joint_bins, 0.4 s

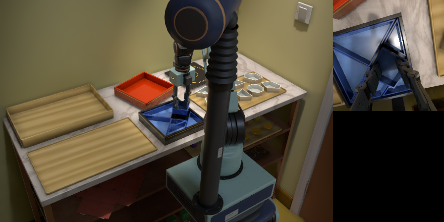R joints 23 34 4 105 -4 42 -18, 487 -164 905, 0 0 -100, 2 -100 0, 43. Torso joints 370. Base. Camera -622 629 1830, 69 -44 -58, -54 -84 1

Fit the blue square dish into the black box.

126 133 126 129 126 121 130 80 128 128 128 128
